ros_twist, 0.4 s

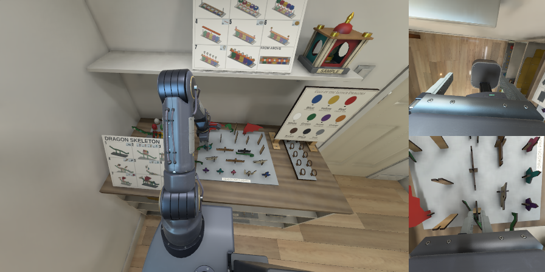R -4 -600 84, -18 1 -98, 1 100 0, 16. L 409 175 323, 0 0 -100, 0 -100 0, 110. Base. Head -86 49. Camera -23 -79 761, 5 -65 -76, -100 -7 0

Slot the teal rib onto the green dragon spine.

right_twist: {linear: {x: -0.002, y: 0.001, z: -0.004}, angular: {x: -0.01, y: 0.00, z: 0.00}}
right_gripper: {position: 0.016}
left_twist: {linear: {x: 0.000, y: 0.001, z: 0.000}, angular: {x: 0.00, y: 0.00, z: 0.00}}
left_gripper: {position: 0.110}
cmd_vel: {linear: {x: 0.000, y: 0.000}, angular: {z: 0.000}}
head: {pan: 0.00, tilt: 0.00}
